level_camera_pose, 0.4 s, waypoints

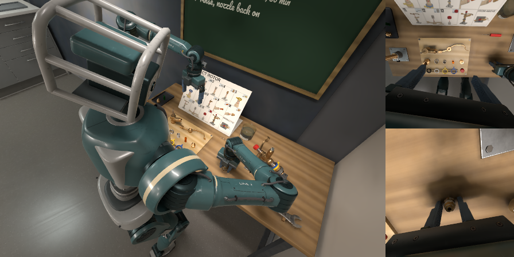R 229 836 500, 0 100 1, 79 0 -61, 36. L 33 549 734, -1 100 0, 65 0 -76, 110. Base. Camera 850, 5 73 68, 100 -7 0
R557709375500600501579500439036 L508637434499600500565500424110 B500500500

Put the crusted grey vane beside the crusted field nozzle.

R557702375500600501579500439026
